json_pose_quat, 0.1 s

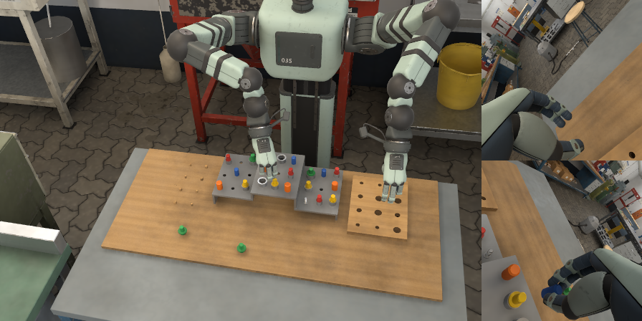R 524 -18 1018, 0 0 -100, 92 38 0, 7, tips 13 28 104, 20 47 105, 5 48 105, -8 35 49. L 572 302 1053, 0 -1 -100, -100 -9 0, 26, tips 12 -19 104, 20 -58 105, 5 -59 105, -8 -34 55. Base. Camera 1514 213 2103, -67 -21 -71, -23 97 -7
{"right": {"position": [0.524, -0.018, 1.018], "rotation": [0.001, 0.555, 0.832, -0.002], "gripper": 0.007, "thumb": [0.013, 0.028, 0.104], "index": [0.020, 0.047, 0.105], "middle": [0.005, 0.048, 0.105], "ring": [-0.008, 0.035, 0.049]}, "left": {"position": [0.572, 0.302, 1.053], "rotation": [0.002, 0.738, -0.675, 0.002], "gripper": 0.026, "thumb": [0.012, -0.019, 0.104], "index": [0.020, -0.058, 0.105], "middle": [0.005, -0.059, 0.105], "ring": [-0.008, -0.034, 0.055]}, "base": [0.000, 0.000, 0.000]}

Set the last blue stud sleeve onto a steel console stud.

{"right": {"position": [0.517, 0.037, 1.013], "rotation": [0.001, 0.526, 0.851, -0.003], "gripper": 0.000, "thumb": [0.013, 0.034, 0.103], "index": [0.019, 0.044, 0.104], "middle": [0.005, 0.045, 0.104]}, "left": {"thumb": [0.013, -0.020, 0.105], "index": [0.020, -0.059, 0.105], "middle": [0.005, -0.058, 0.105]}}
